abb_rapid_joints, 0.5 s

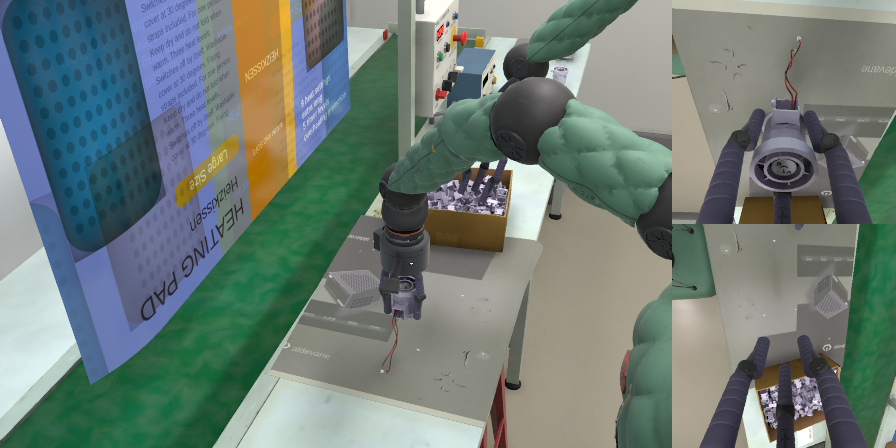R joints 16 6 14 114 -9 28 47, 478 -286 249, 27 18 -94, 80 49 33, 36. L joints -24 53 15 77 -25 46 -16, 551 -77 118, 0 0 -100, 86 51 0, 48. Torso joints 231. Camera 259 896 937, 33 -78 -54, -93 -36 -5
T_ROB_R: MoveAbsJ [15.8,5.6,14.3,114.2,-8.6,28.2,46.6], vmax, fine, tool0;
T_ROB_R: g_MoveTo 35.6;
T_ROB_L: MoveAbsJ [-24.1,52.6,15.5,76.7,-25.3,46.2,-15.7], vmax, fine, tool0;
T_ROB_L: g_MoveTo 47.7;
Set_torso [230.7];

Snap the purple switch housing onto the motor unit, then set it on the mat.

T_ROB_R: MoveAbsJ [16.1,4.5,14.5,114.3,-12.9,26.1,49.9], vmax, fine, tool0;
T_ROB_L: MoveAbsJ [-25.1,63.1,16.8,69.3,-27.8,42.3,-11.7], vmax, fine, tool0;
T_ROB_L: g_MoveTo 38.5;
